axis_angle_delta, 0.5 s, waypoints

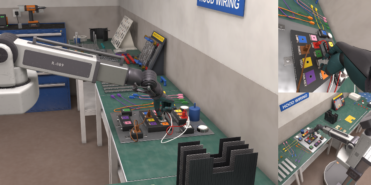R 686 74 49, 5 -7 -100, 71 71 -1, 0, tips 13 35 121, 17 61 122, 7 34 79, -8 29 72, -18 31 64. Base. Camera 357 -1375 678, 14 93 -33, 99 -15 0

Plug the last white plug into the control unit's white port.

position: 0.0 0.0 1.4; rotation: 0.95 0.29 -0.12 0.3; gripper: 1.3; thumb: 0.1 -1.0 0.1; index: -0.2 0.8 0.1; middle: -0.1 0.4 1.2; ring: 0.0 0.1 0.5; little: 0.0 0.2 0.6
base: 0.0 0.0 0.0
